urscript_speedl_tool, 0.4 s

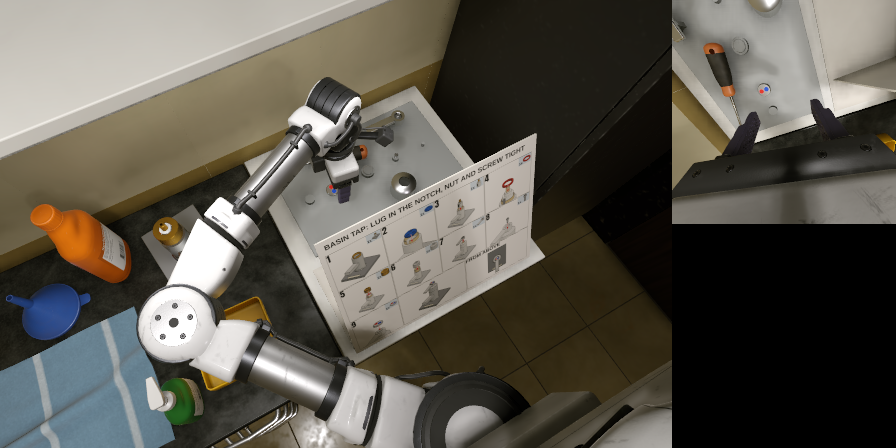R -8 731 396, 1 100 -1, 34 -1 -94, 72. Base. Camera 871, -1 92 38, 100 1 0

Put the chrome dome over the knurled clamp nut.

speedl(in_tool([0.258, 0.012, 0.064, -0.01, -0.02, 0.00]), a=5)
rq_move(89)
set_base([0.000, 0.000, 0.000])
